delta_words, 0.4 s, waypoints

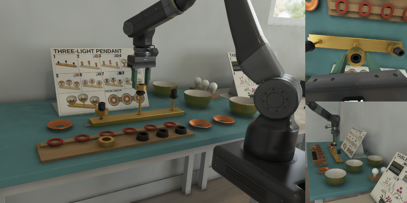R -34 266 1107, 0 100 0, -79 0 -62, 51. Base. Camera 416, 2 29 96, 100 -6 0

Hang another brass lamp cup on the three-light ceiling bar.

R down 24 tipaway 0 close 5 B500500500
